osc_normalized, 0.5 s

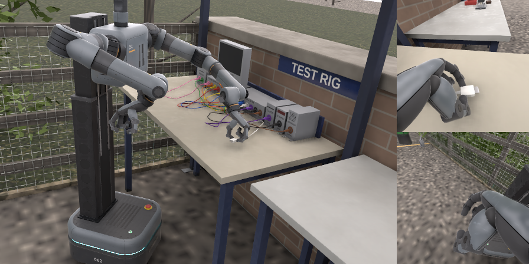R 279 -436 990, 4 -47 -88, -97 19 -15, 18, tips 17 23 108, 26 71 109, 6 44 75, -13 40 67. L 638 -72 869, -15 -45 -88, -98 19 6, 7, tips 17 -29 107, 25 -60 109, 6 -45 63, -13 -42 57. Base. Camera 856 -1545 1568, -23 88 -41, 96 28 7

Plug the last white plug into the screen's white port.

[0.000, 0.000, 0.000, 0.000, 0.000, 0.000, 0.62, 0.000, 0.000, 0.000, 0.000, 0.000, 0.000, 0.000, 0.000, 0.000, 0.000, 0.000, 0.000, -0.297, -0.216, 0.220, -0.003, -0.002, 0.108, 1.00, 0.000, 0.000, 0.000, 0.000, 0.000, 0.000, 0.000, 0.000, 0.000, 0.000, 0.000, 0.000, 0.000, 0.000, 0.000]
